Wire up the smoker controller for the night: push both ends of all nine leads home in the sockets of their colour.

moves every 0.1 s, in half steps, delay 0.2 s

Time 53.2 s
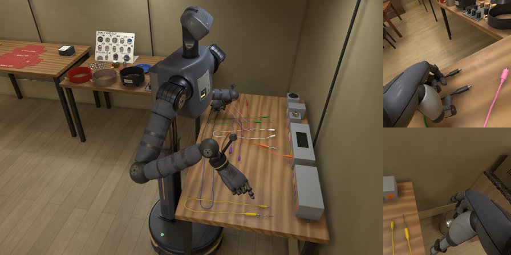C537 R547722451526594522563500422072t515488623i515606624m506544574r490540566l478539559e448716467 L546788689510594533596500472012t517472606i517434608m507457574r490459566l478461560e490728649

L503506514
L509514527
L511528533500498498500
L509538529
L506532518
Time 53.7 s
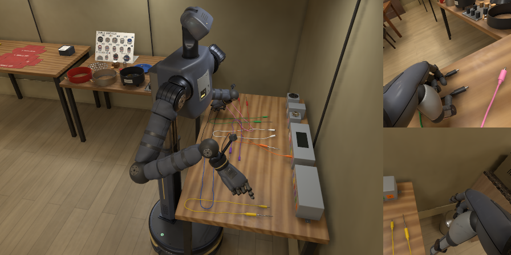C537 R547722451527594522563500422072t515488623i515606624m506544574r490540566l478539559e448716467 L546789692509594533596500472012t517472606i517434608m507457574r490459566l478461560e492728650

L503520506e509502507
L500508500
hold
hold
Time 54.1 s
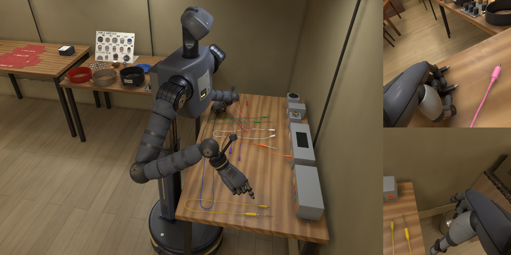C537 R547722451526594521563500422072t515488623i515606624m506544574r490540566l478539559e448716467 L548796696510594533596499473012t517472606i517434608m507457574r490459566l478461560e495729652

hold
Lt500495500i500505500
hold
Li500505500
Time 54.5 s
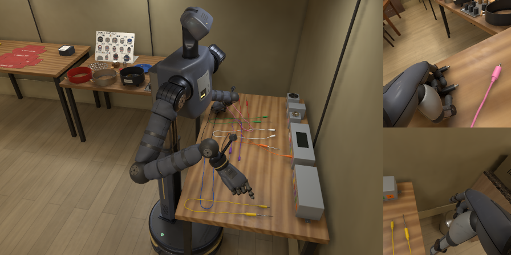C537 R547722451526594522563500422072t515488623i515606624m506544574r490540566l478539559e448716467 L548796696510594533596499473012t517472606i518434608m507457574r490459566l478461560e495729652

Li500505500
Lt500499500i500505500
Lt500498500i500505500
Lt500497500i500505500
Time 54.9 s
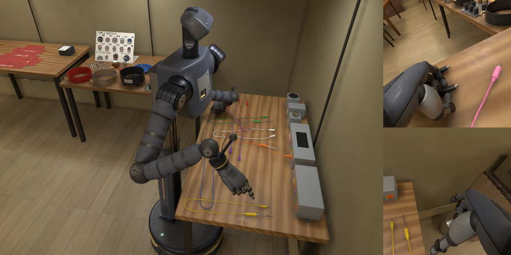C537 R547722451526594522563500422072t515488623i515606624m506544574r490540566l478539559e448716467 L548796696510594533596499473004t517467606i518440608m507457574r490459566l478461560e495729652

Lt500500499i500501499
Lt501497498i501504497m500500498r500500498l501500498
Lt501493496i501507495m500500497r500500497
Lt501495498i501504498m500500497r500500497l501500497
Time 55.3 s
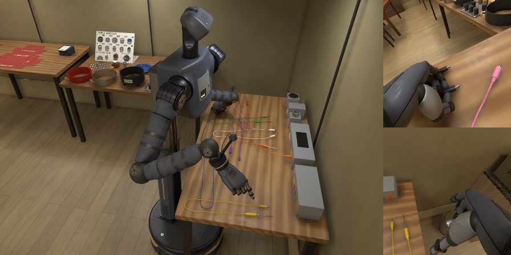C537 R547722451527594522563500422072t515488623i515606624m506544574r490540566l478539559e448716467 L548796696510594533596499473002t517467606i518443608m507457574r490459566l478461560e495729652

Lt500498499i500502499m500500497r500500497
L500500500m500500497r500500497l500500498
Lt500499499m500500497r500500497l500500498
Lm500500497r500500497l500500498
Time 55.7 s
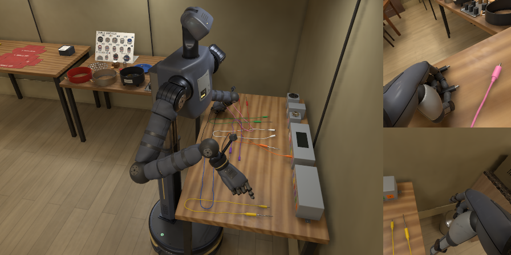C537 R547722451526594522563500422072t515488623i515606624m506544574r490540566l478539559e448716467 L548796696510594533596499473000t518466605i519444607m507457570r490459563l479461556e495729652

L500496500
L500490500m500499498r500499498l500499498
L506476501500504500500
L516460504500512500500
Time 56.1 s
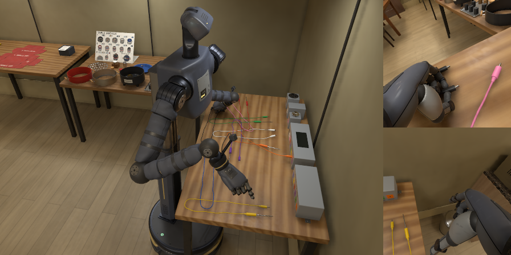C537 R547722451526594522563500422072t515488623i515606624m506544574r490540566l478539559e448716467 L548796696510594533596499473001t518465605i519443607m507456566r490460560l479461554e495729652

L537446511500524500500m500500499r500499499l500499499
L562442516500534502500e512482547
L584448520500542502500e529482558
L599458523500546500500e542484558
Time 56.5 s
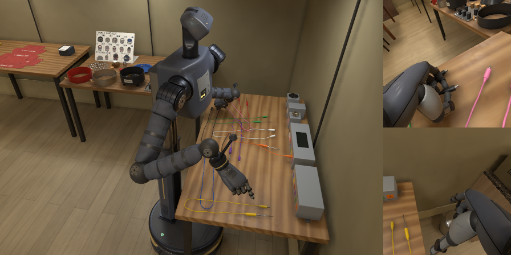C537 R547722451526594522563500422072t515488623i515606624m506544574r490540566l478539559e448716467 L552788697513594532593499463001t518465605i519443607m507455565r490458558l478459552e494727655

L605468524500548500500e549484556
L609478524500548500500e555482551
L609484526500546500500e559482547
L609490526498546500500e558482543
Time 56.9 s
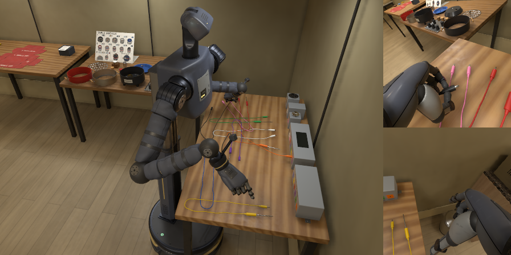C537 R547722451526594522563500422072t515488623i515606624m506544574r490540566l478539559e448716467 L573778702522594525575500434001t518465605i519443607m507456564r490458558l478459552e503723668

L609496526500546500500t500498499i501504498m500500499r499499499e558480539
L609500526500548500500t500497499i501505498e560478537
L611504526500548500500t500496498i501506497m500499499r500499499l500500499e561478530
L609508526500546498500t500495498e565478526
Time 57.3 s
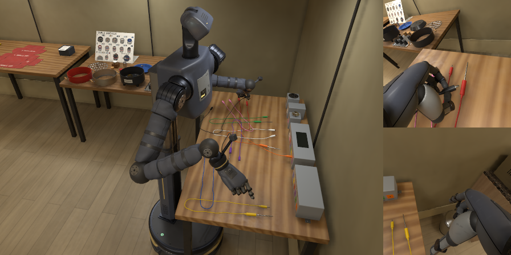C537 R547722451526594522563500422072t515488623i515606624m506544574r490540566l478539559e448716467 L598776707529594516547500412001t518465605i519443607m507456564r490458557l478459552e517719677

L609514526500546498500t500494497i501507496r500500499
L609520524498548500500t501494497
L598524521498544500500t501492497i502509496
L582528517500536498500
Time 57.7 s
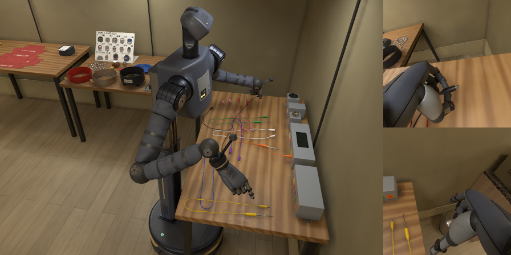C537 R547722451527594522563500422072t515488623i515606624m506544574r490540566l478539559e448716467 L623778712533594505513500401001t517465606i519444607m507455563r490457556l478459551e532715683

L561528510500526498500
L541522504500516500500
L522516500500508500500
Lt501493496i500507496m500500499
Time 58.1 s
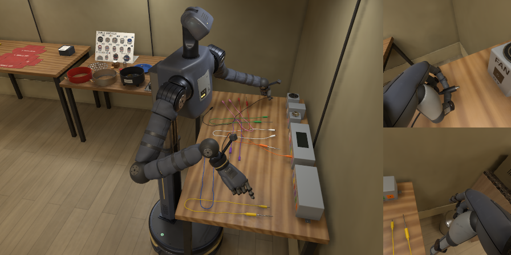C537 R548722451526594521563500422072t515488623i515606624m506544574r490540566l478539559e448716467 L642784715532595495485500401001t517466606i520445608m507455563r490457556l478459551e546713682

Lt501496498i500504498l500499500
Li500503498
Lm500501501l501500501
Lr500500501
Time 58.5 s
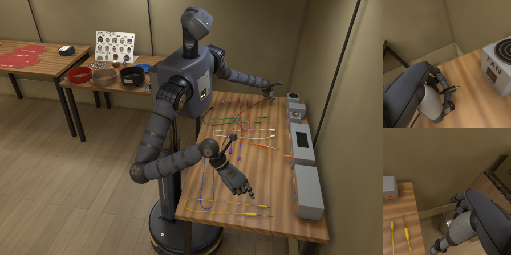C537 R547722451526594522563500422072t515488623i515606624m506544574r490540566l478539559e448716467 L645786715532595494481500402001t518466606i519445608m507455563r490457556l478458551e549713681

hold
L508502497
L520504494
L537506491500498498500
